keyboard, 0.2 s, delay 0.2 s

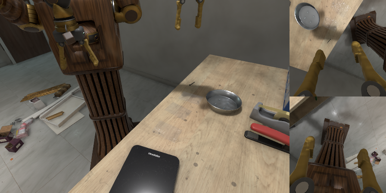R -253 240 525, 0 100 0, -99 0 -13, 100. L 155 158 638, -1 100 0, -99 -1 -13, 63. Camera 499, -4 61 79, 100 6 0

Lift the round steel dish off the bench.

L> d35 f28 w1 k1 q4 j3 x43
